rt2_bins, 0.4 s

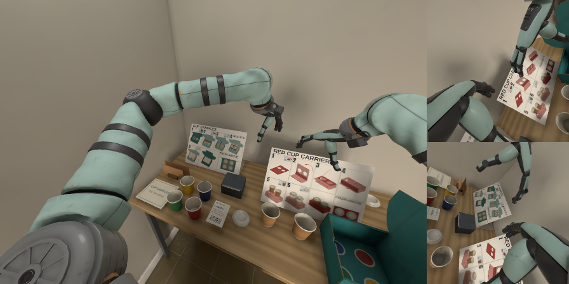R 570 -5 1208, 0 0 -100, 58 82 0, 81, tips 13 -25 95, 18 103 96, 3 103 97. L 560 143 1253, 0 0 -100, -96 29 0, 81, tips 13 17 99, 18 -98 99, 4 -98 100. Base. Head 34 29. Camera 92 52 1490, 70 49 -51, 56 -83 -2

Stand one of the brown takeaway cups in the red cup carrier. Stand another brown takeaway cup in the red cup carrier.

0 130 113 68 128 128 95 0 128 127 126 128 125 130 128 125 130 128 110 59 128 128 128 0 128 131 127 128 127 128 128 127 128 128 128 128 128 128
